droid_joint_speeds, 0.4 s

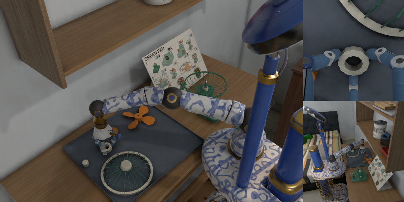R joints -35 75 43 36 -43 78 -27, 502 476 20, 0 -1 -100, 6 100 -1, 52, tips 0 -34 146, 30 17 146, -29 17 146. Torso joints 525. Base. Camera -499 849 1190, 64 -41 -65, -58 -82 -4

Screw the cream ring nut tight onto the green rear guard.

[0.00, -0.03, 0.00, 0.01, 0.01, 0.02, 0.00, 0.75, 0.000, 0.012, -0.003, -0.014, -0.008, -0.006, 0.013, -0.008, -0.006, 0.000, 0.000, 0.000, 0.000]
